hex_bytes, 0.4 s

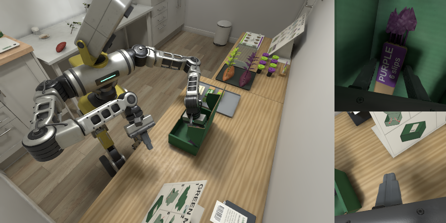R -68 618 355, 39 76 -52, -80 0 -60, 0. L 165 758 527, 23 97 -13, -84 26 47, 50. Base. Camera 1552, 1 75 66, 100 -1 0

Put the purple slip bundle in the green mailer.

800800800800800800FFF7FD76349E8008008008AD800800800
